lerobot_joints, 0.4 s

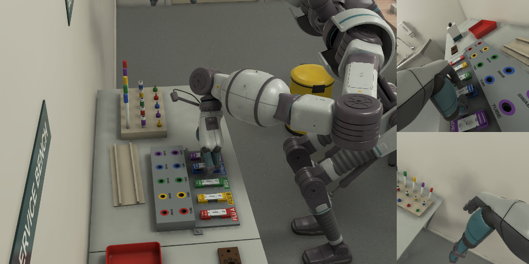R joints 143 52 -73 121 80 -97 66, 659 -160 283, 0 0 -100, 100 0 0, 119, tips 21 -14 152, 30 130 154, 6 130 155. L joints 140 73 -106 120 66 -115 137, 612 490 19, 1 4 -100, 10 -99 -4, 7, tips 24 -37 133, 27 -74 136, 9 -55 83. Torso joints 284. Camera 792 1739 1014, -10 -82 -57, -99 11 1
{"right_j1.pos": 142.9, "right_j2.pos": 52.2, "right_j3.pos": -73.5, "right_j4.pos": 120.7, "right_j5.pos": 79.8, "right_j6.pos": -96.6, "right_j7.pos": 66.2, "right_grip.pos": 100, "right_thumb_x.pos": 21.3, "right_thumb_y.pos": -13.6, "right_thumb_z.pos": 151.9, "right_index_x.pos": 29.9, "right_index_y.pos": 129.6, "right_index_z.pos": 153.6, "right_middle_x.pos": 5.8, "right_middle_y.pos": 130.3, "right_middle_z.pos": 154.5, "left_j1.pos": 139.5, "left_j2.pos": 72.7, "left_j3.pos": -106.1, "left_j4.pos": 119.8, "left_j5.pos": 65.9, "left_j6.pos": -115.2, "left_j7.pos": 137.4, "left_grip.pos": 6, "left_thumb_x.pos": 24.2, "left_thumb_y.pos": -37.2, "left_thumb_z.pos": 133.2, "left_index_x.pos": 26.6, "left_index_y.pos": -74.1, "left_index_z.pos": 135.7, "left_middle_x.pos": 9.0, "left_middle_y.pos": -54.5, "left_middle_z.pos": 82.8, "t1.pos": 283.8}

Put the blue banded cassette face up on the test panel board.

{"right_j1.pos": 142.9, "right_j2.pos": 52.3, "right_j3.pos": -73.5, "right_j4.pos": 120.7, "right_j5.pos": 79.8, "right_j6.pos": -96.5, "right_j7.pos": 66.2, "right_grip.pos": 100, "right_thumb_x.pos": 21.2, "right_thumb_y.pos": -13.5, "right_thumb_z.pos": 151.9, "right_index_x.pos": 30.0, "right_index_y.pos": 129.5, "right_index_z.pos": 153.6, "right_middle_x.pos": 5.7, "right_middle_y.pos": 130.2, "right_middle_z.pos": 154.5, "left_j1.pos": 138.8, "left_j2.pos": 72.4, "left_j3.pos": -106.1, "left_j4.pos": 120.0, "left_j5.pos": 65.8, "left_j6.pos": -114.9, "left_j7.pos": 138.0, "left_grip.pos": 0, "left_thumb_x.pos": 24.5, "left_thumb_y.pos": -40.4, "left_thumb_z.pos": 132.1, "left_index_x.pos": 27.6, "left_index_y.pos": -70.5, "left_index_z.pos": 134.4, "left_middle_x.pos": 8.9, "left_middle_y.pos": -54.5, "left_middle_z.pos": 83.0, "t1.pos": 283.8}
